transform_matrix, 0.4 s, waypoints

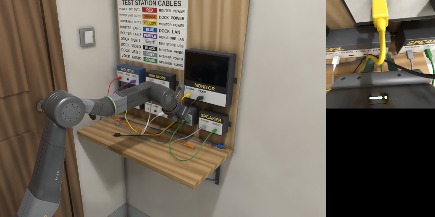R 749 -134 912, 71 0 -70, 1 -100 1, 34. Base. Camera -201 -777 1426, 72 58 -37, 63 -78 0
matrix: 0.704 0.012 0.710 0.749 0.014 -1.000 0.004 -0.134 0.710 0.007 -0.705 0.912; gripper: 0.034
base: 0.000 0.000 0.000

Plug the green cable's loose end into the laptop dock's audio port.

matrix: 0.703 0.012 0.711 0.687 0.013 -1.000 0.004 -0.136 0.711 0.007 -0.703 0.949
